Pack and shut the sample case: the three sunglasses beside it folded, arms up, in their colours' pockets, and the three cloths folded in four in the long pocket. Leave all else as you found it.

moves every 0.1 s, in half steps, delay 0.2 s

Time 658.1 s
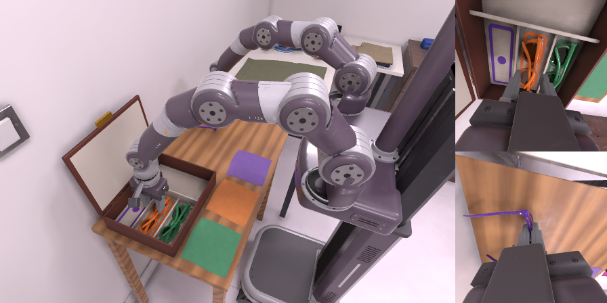C545 R501696507501600500600499497008e541589480 L452686375500600500592500461041e499578365

hold
hold
R504482499 L507482500500500500497
R506466498500500503500 L516466501500498500500
R508448497500498503500 L527458502502492496497
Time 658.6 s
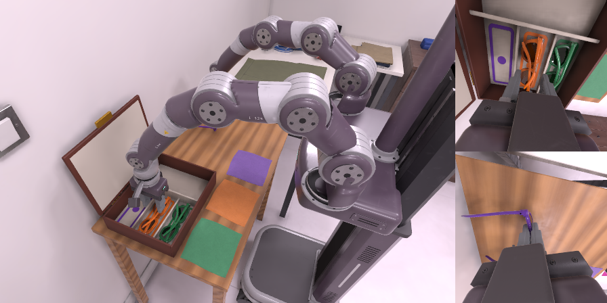C545 R501696506501600500600499497007e541589480 L452686375500600500592500461041e499578365

R511440492498494504500 L537460502504484492500
R508442481496488508500 L542466503504478489497
R506454468492480513500 L546472505505474486500
R503464458491476514500 L552478509505472484497
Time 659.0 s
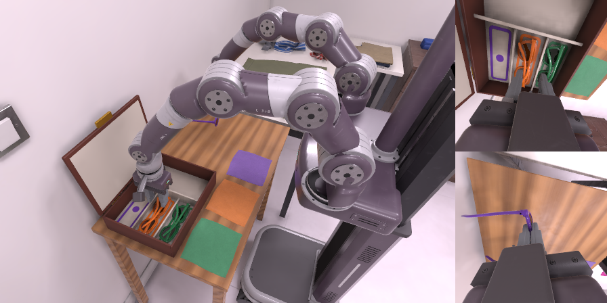C545 R502687506499600500600501499007e543580479 L457679375503600501594498467035e502571365

R503470450491474514500 L557480510505470484500
R502480449489474516500 L561482512506470485497
R503488450490476517500 L562482513506470485500
R504494452490476517500 L565482514506470485497
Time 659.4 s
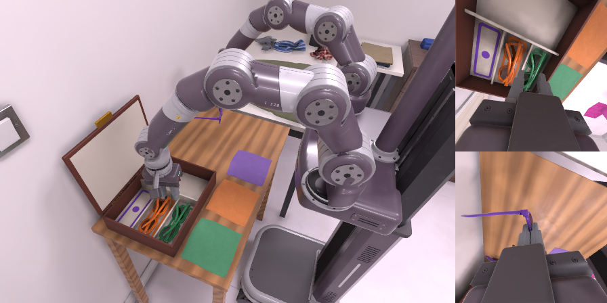C545 R503679498489599493598511514007e548570476 L467674377512599506598489486029e506565364

R502496453489474516500 L566484515506472485500
R502498453489474516500 L566486518506472485497
R501498452490474517500 L566486518508470484500
R501498452490476517500 L566486518508470484497
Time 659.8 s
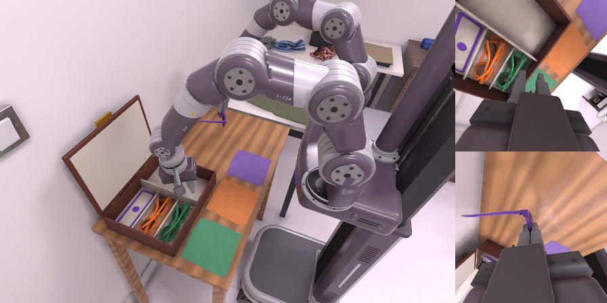C545 R503678488480597484592524530007e551568474 L480671380519597514598480506023e511560363

R502496453490476517500 L566488521506472485500
R504496452491474514500 L562488523506472485497
R503498450491474514500 L561488524506472485500
R502498449489474516500 L556488525506470485497
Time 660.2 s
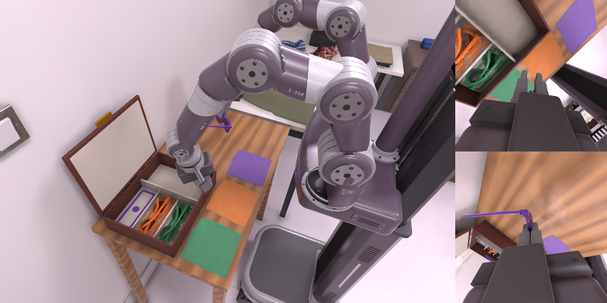C545 R503678477471592472580539545007e554568471 L495668385526594524591468527014e517555363

R502498449490476517500 L553488528505470484500
R503496450490476517500 L550488527506472485497
R504498449490474517500 L549488528508472484500
R502496449490474517500 L548488531508472484497
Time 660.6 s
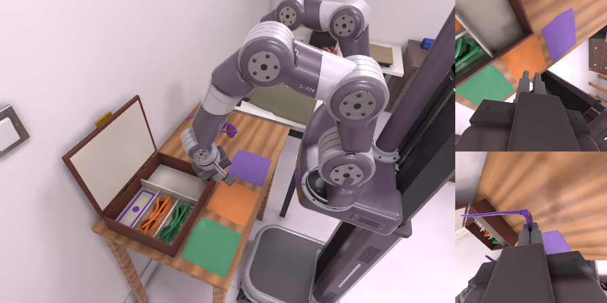C545 R503677468468587462568549555007e555570470 L505666390529590532581459543011e520553363

R503498448491476514500 L548490534506470485500
R503498448491476514500 L546490538506470485500
R502498446490474517500 L546490538506472485500
R502498446490474517500 L546488541508472487500
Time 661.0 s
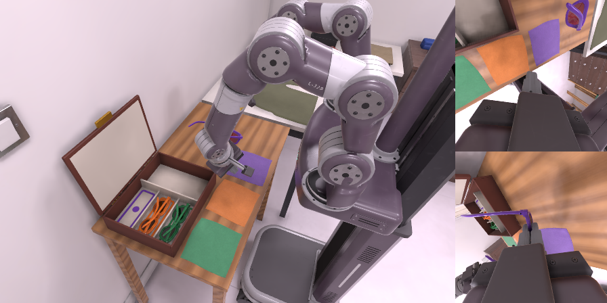C545 R504677457466580451551560562007e555572468 L515664397530585542565449556000e524552364

R504498445490476517500 L545488544508472487500
R504498445489476516500 L545490544506470485500
R502500446491476514500 L541492542506472485500
R502500456492480513500 L532494536507478490500
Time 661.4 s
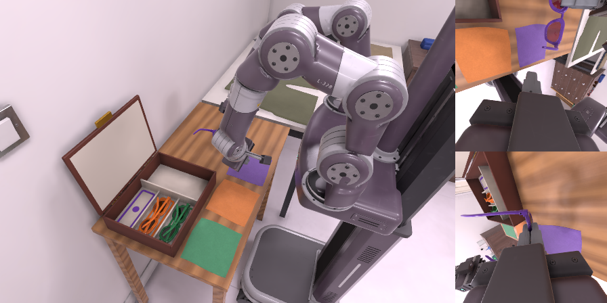C545 R504677446467572439532569565007e554576465 L524662406529581552547441565000e529551366

R502500469494486509500 L525494526507484492500
R501498482496492505500 L514496515504490495500
hold
hold
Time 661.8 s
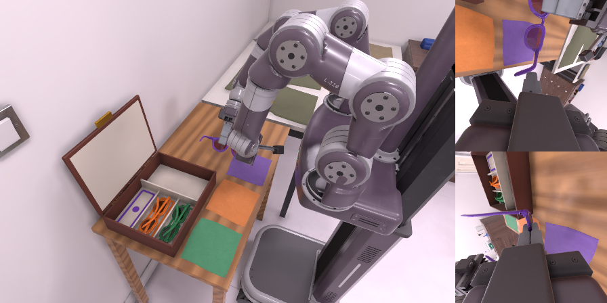C545 R504677437470566431516575565007e552579463 L531661413526576560531435570000e534551369

hold
L497502502
L490506507
L481508512
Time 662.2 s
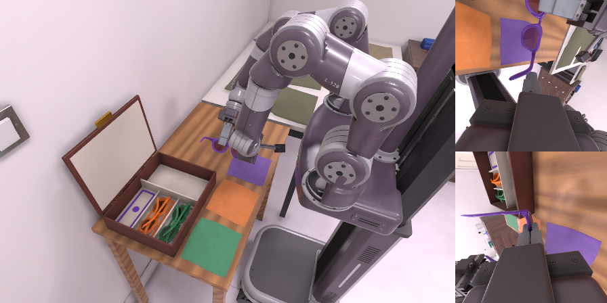C545 R504677436470565430514575564007e552579463 L531661414525576560529434570000e534551369

L475506514501500502500
L472504516
L472502516
L473504518
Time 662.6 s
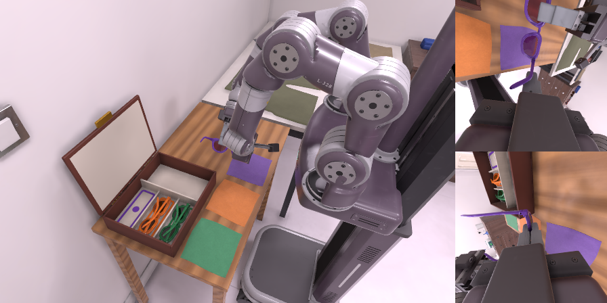C545 R504677436470565430514575564007e552579463 L527663417525575561529434570000e531554370

L474508519
L477512522
L480514523
L485516524
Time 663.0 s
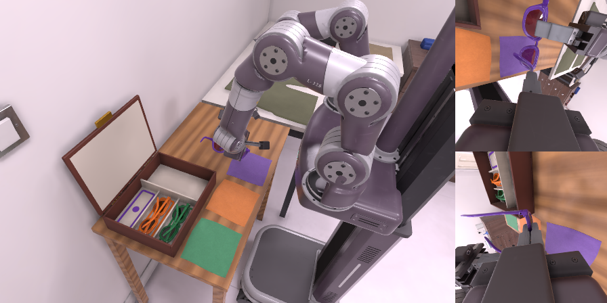C545 R504677436470565430514575564007e552579463 L521664421525575561529434569000e528556373

L490518523
L494522525
L497522522
L500518517
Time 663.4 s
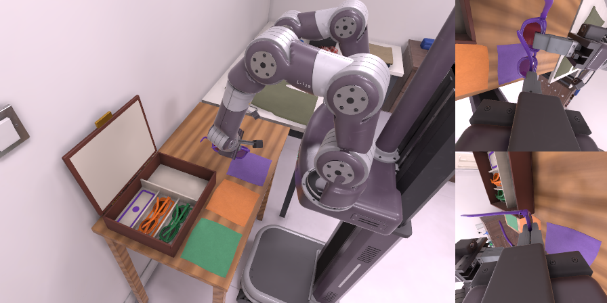C545 R504677436470565430514575564007e552579463 L517668426525575561529434570000e525560376

L501512512
L502506506
hold
hold
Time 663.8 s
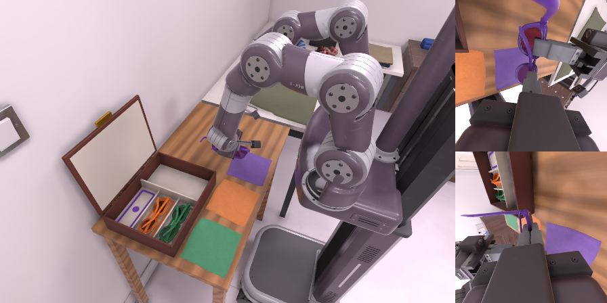C545 R504677436470565430514575564007e552579463 L517672430525575561529434570000e523564380

L499488496
L497476492
L493462490
L487452490
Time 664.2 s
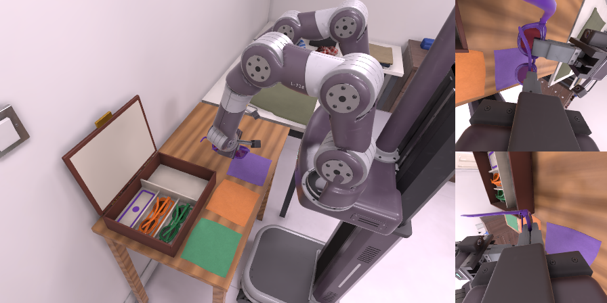C545 R504677436470565430514575564007e552579463 L517671430525575561529434570000e524564380

L480450493
L473452498
L468458504
L463462508
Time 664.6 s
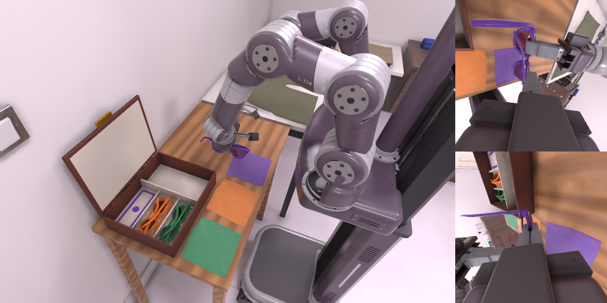C545 R504677436470565430514575564007e552579463 L513662428525575561529434570000e525557376

L458472511
L454478515
L452486519
L451490522
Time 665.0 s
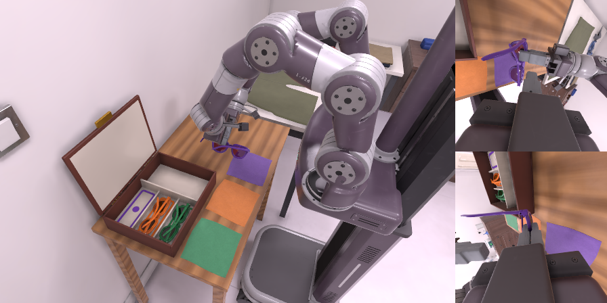C545 R504677436470565430514575564007e552579463 L505655430525575561529434570000e524553375

L450496520
L452498519
L452504516
L452512513
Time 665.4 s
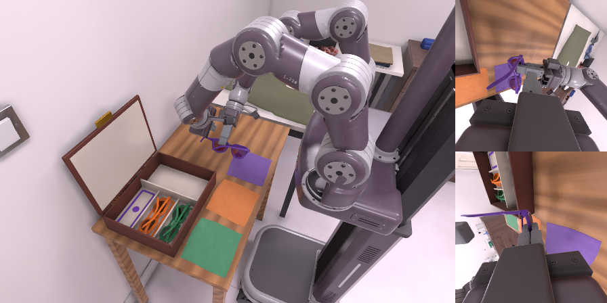C545 R504677436470565430514575564007e552579463 L494654434526575560529434570000e519556377

L464526502
L480536490
L505534484
L526524485
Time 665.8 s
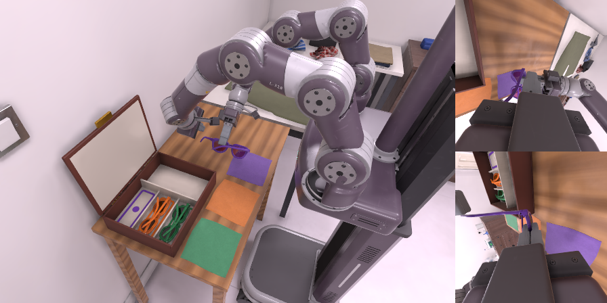C545 R504677436470565430515575564007e552579463 L485658436526575560529434570000e513562379

L544514485
L551510484
L552512489
L552518496
